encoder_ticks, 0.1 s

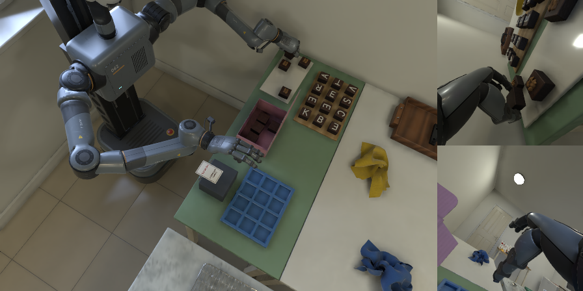R joints 73 55 -77 101 -20 -54 109, 723 -42 244, 85 14 -50, 50 7 86, 96, tips 17 -13 122, 29 106 123, 6 107 125, -18 107 121. L joints -11 78 2 103 26 -51 28, 544 622 59, 11 56 -82, -98 -9 -19, 26, tips 17 -14 124, 25 -68 124, 6 -44 68, -13 -42 60. Torso joints 476. Base. Camera 847 -447 1197, -22 36 -91, 79 61 5
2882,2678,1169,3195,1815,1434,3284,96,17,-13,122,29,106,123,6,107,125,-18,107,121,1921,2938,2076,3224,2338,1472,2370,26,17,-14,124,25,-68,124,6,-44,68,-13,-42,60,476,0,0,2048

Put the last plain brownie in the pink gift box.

2882,2678,1169,3195,1815,1434,3284,96,17,-13,122,29,106,124,6,107,125,-18,107,121,1930,2956,2072,3275,2373,1488,2334,11,17,-19,123,25,-64,123,6,-44,68,-13,-42,60,476,0,0,2048
